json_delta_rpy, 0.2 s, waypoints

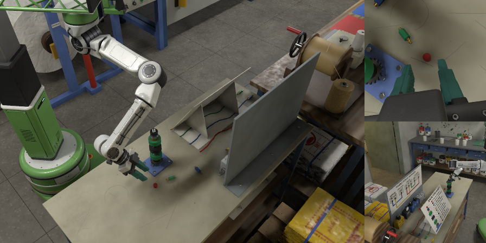R 620 -401 94, 63 0 -78, -1 -100 -1, 39. Base. Camera 853 -1180 1231, -6 70 -72, 100 9 0

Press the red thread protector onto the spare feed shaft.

{"arm": {"position": {"x": 13.9, "y": 1.2, "z": -32.0}, "rotation": {"roll": -0.7, "pitch": -1.4, "yaw": 2.7}}, "base": {"forward": -0.2, "left": -0.1, "turn_left": 0.0}}
